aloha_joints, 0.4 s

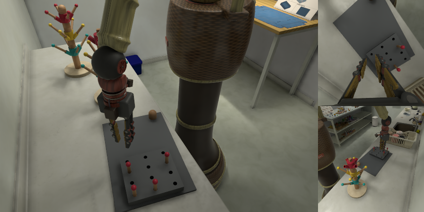R joints -52 50 27 71 0 32 -13, 434 512 153, -1 -1 -100, -91 42 1, 29. Torso joints 538. Base. Camera 385 1003 697, -11 -75 -65, -99 15 -1
[-0.903, 0.880, 0.477, 1.244, 0.002, 0.550, -0.235, 0.22, 0.538, 0.000, 0.000, 0.000]

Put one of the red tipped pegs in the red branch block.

[-0.956, 1.018, 0.434, 1.106, 0.006, 0.584, -0.264, 0.22, 0.538, 0.000, 0.000, 0.000]
